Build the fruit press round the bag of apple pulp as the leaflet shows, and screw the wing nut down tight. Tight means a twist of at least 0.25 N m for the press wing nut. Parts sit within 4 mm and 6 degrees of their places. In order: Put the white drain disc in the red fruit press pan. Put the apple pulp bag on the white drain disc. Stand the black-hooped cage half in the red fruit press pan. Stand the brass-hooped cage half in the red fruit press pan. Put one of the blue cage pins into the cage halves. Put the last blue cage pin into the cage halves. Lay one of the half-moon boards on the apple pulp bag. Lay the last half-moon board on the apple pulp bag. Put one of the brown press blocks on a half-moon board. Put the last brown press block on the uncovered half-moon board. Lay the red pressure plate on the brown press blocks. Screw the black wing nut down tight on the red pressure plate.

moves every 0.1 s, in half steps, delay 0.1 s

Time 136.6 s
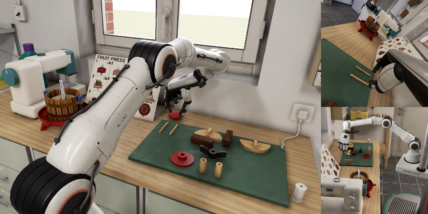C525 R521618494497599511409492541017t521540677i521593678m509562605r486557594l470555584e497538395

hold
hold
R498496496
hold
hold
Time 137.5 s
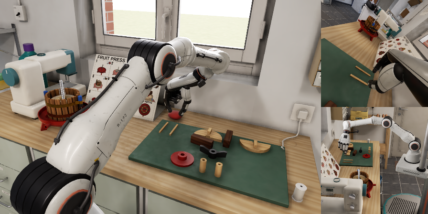C525 R522617494497599511409493542017t521540677i521593678m509562605r486557594l470555584e498537395

B515465500
B519456500
B522450500
B522449500
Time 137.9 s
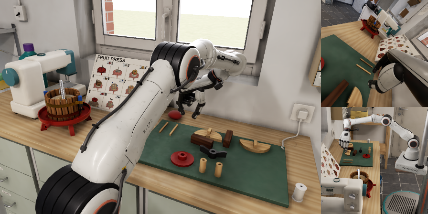C525 R541617486497599511409493542017t521540677i521593678m509562605r486557594l470555584e516537387

B520453501
B517462501
B512474500
B506488499
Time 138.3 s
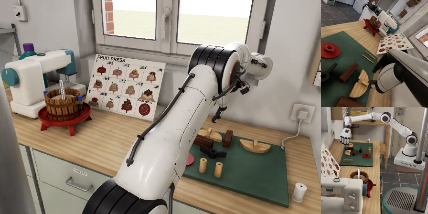C525 R558617480497599511409492541017t521540677i521593678m509562605r486557594l470555584e534537381

hold
hold
hold
hold
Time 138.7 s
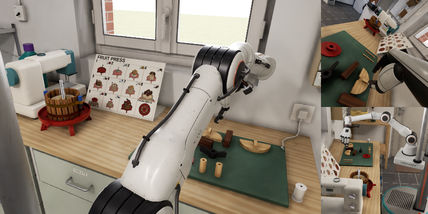C525 R558617480497599511409493541017t521540677i521593678m509562605r486557594l470555584e534537380

hold
hold
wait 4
R500520496
R501540494
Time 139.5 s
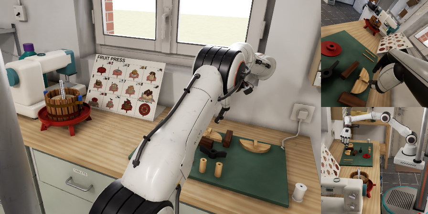C525 R559618480497599511409493542017t521540677i521593678m509562605r486557594l470555584e534538381

R501548494
R500538496
R499532497
R499526497t500504499i500498500
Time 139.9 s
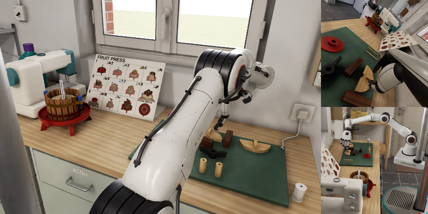C525 R559627479497599511409493541017t521540677i521593678m509562605r486557594l470555584e535540382

R499516497t500507499i500496500
R500506496i500495500
Rt500503500i500495500
Rt500502500i500495500
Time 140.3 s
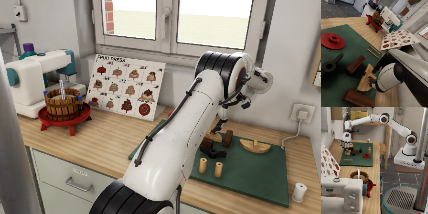C525 R559631479497599511409493541008t521546676i522588678m509562605r486557594l470555584e536541382

Rt500502500i501495500
Rt500503500i501495500
Rt500503500i501495500
R499496497t500503500i500495500
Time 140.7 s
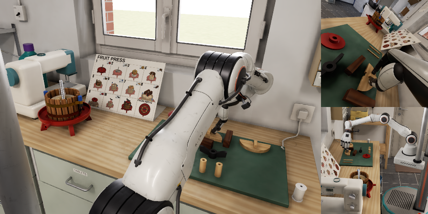C525 R559631479497599511409493541003t521549676i523583678m509562606r486557594l470555584e536541382

Rt500499500i500498499
Rt501510497i502490496m500500498r500500498l500501498
Rt502520493i503481492m500499495r500500496l501500496
Rt503527490i504475490r500500496l501501496
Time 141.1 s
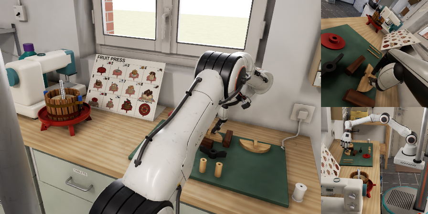C525 R559631479497599511409493541000t521549676i523580678m509562604r486557592l470556583e536540382

R499492497m500500495r500500496l501501496
R497470498m500500495r500500496l501501496
R486444500m500500496r500500496
R455436505500498500500m500500496r500501496l500501497
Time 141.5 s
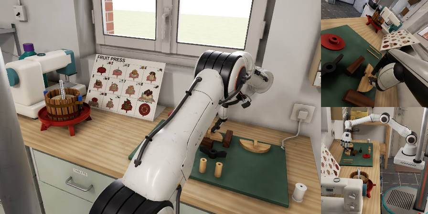C525 R558627479497599511409493542000t521550676i523579678m509562597r486557587l470557578e534538381

R422442508m500500496r499501496l500501497
R406448510498496499500m500500496r499501496l500501497
R406450510500494500500m500500496l500501497
R406452510m500501497r500502498
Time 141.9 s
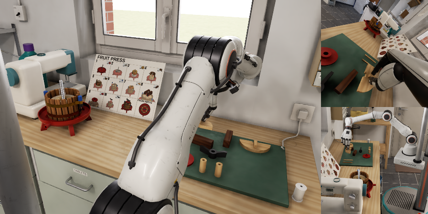C525 R542615482498599511408493539000t521550676i523579678m510562593r486558582l470558574e524528379

R406450510499496502500
R404448510500494500500m500502498r500502499l500501499
R405450511
R405450511501496503500r499502499
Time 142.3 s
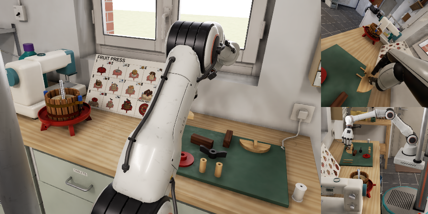C525 R521604485497599511407494536000t521550676i523579678m510564590r486560580l469559572e514522377

R406452510501496503500
R406452510502496501500
R406450510502494501500
R405450509
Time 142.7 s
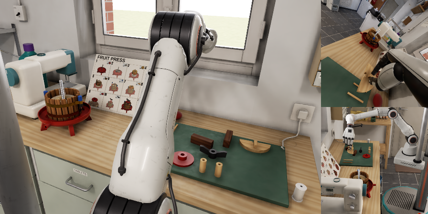C525 R500594488497599511406493533000t521550676i523579678m510564589r485561580l469560572e506519376

R406452510502496501500
R406448510502496501500
R406450510501496503500
R405450511501496503500
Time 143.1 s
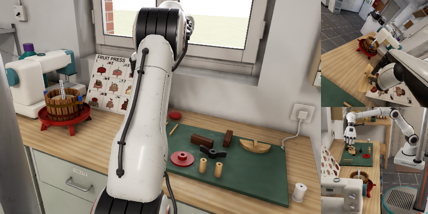C525 R479584491497599511405493531000t521550676i523579678m510564589r485561580l469560572e499518377

R408452511502496501500
R415454508502496501500
R420458507502496501500
R442470506
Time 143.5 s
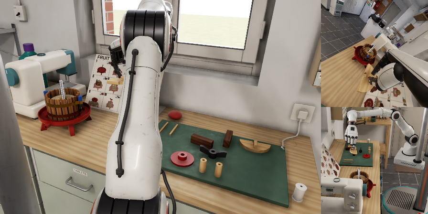C525 R459574493496599510404493528000t521550676i523579678m510564589r485561580l469560572e492521380

R463480503502498501500
R484490499
hold
hold
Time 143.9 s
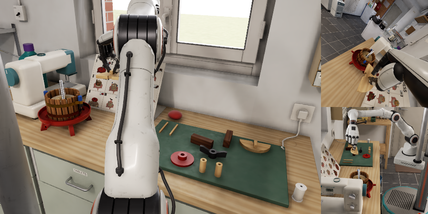C525 R452571494496599511404493526000t521550676i523579678m510564589r485561580l469560572e490522381

hold
B500501500
R500496496 B497506500
B492517500
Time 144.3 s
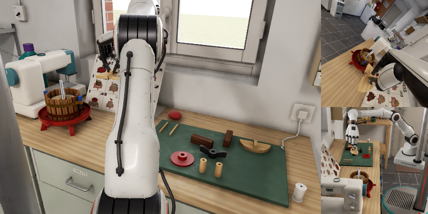C525 R452571495496599511404493526000t521550676i523579678m510564589r485561580l469560572e489522381

B487530500
B483540499
B479548499
B477554500
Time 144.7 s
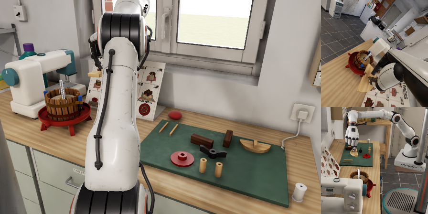C525 R438571500495599511404493526000t521550676i523579678m510564589r485561580l469560572e473522388

B476556500
B476557500
B477554500
B479548500
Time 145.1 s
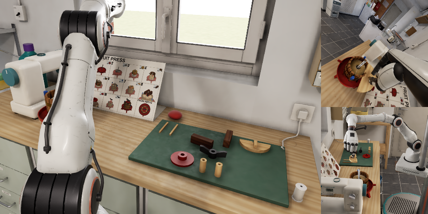C525 R413571510496599511404493526000t521550676i523579678m510564589r485561580l469560572e448522398

B483539500
B487530500
B492518500
hold
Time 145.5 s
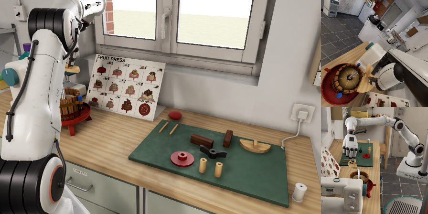C525 R397571516496599511404493526000t521550676i523579678m510564589r485561580l469560572e434521403

hold
hold
hold
hold
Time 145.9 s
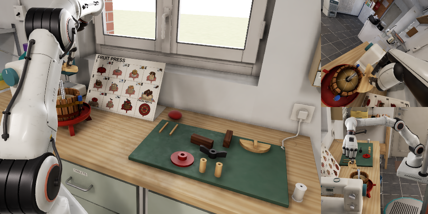C525 R397570516496599511404493526000t521550676i523579678m510564589r485561580l469560572e434521403

hold
hold
R499520497
R499548497
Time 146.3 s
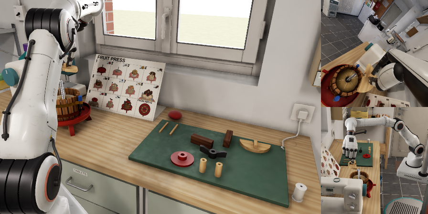C525 R396571517496599511404493526000t521550676i523579678m510564589r485561579l469560572e434521403

R498568499
R498572499
R498562499
R499546497
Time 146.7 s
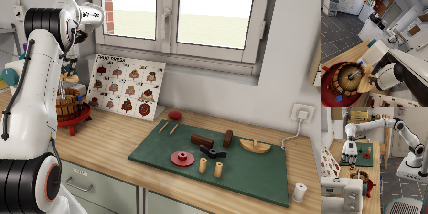C525 R396586517496599511404493526000t521550676i523579678m510564589r485561580l469560572e434522403

R499520497
hold
R500496496
hold
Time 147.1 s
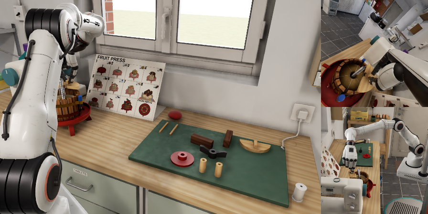C525 R396591517496599511404493526000t521550676i523579678m510564589r485561580l469560572e434522403

hold
hold
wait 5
R497506482499502502500
R492514467501502503500
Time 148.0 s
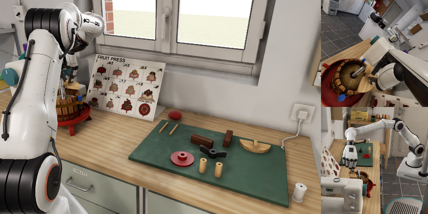C525 R396591517496599511404493527000t521550676i523579678m510564589r485561580l469560572e434521402

R492514467502502501500
R495512478502502501500
R497514489
R500516496
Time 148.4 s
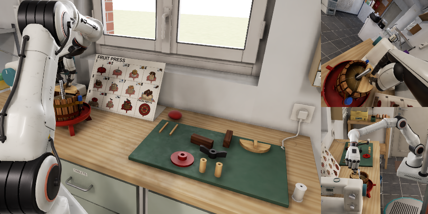C525 R394595511494599512404491528000t521550676i523579678m510564589r485561580l469560572e434517398

R499516497
R499518497
R500520496
R502522497
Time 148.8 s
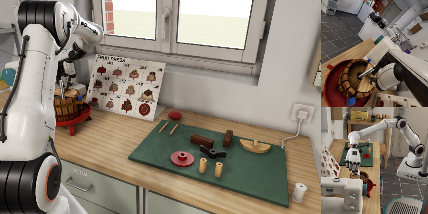C525 R394599511494599512404491528000t521550676i523579678m510564589r485561580l469560572e434517398

hold
R499502497
hold
hold
